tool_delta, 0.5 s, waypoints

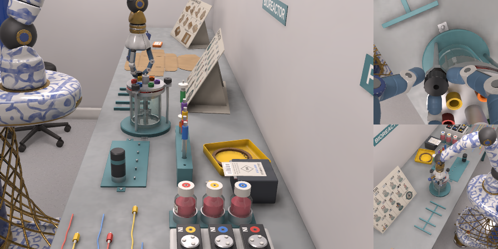R -166 478 1526, -1 100 -1, 66 0 -75, 30, tips 0 -23 146, 20 11 146, -20 10 146. Base. Camera 668, 1 41 91, 100 -3 0

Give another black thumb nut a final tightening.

R507523459500500451501t500500500i500500500m500501500 B500500500
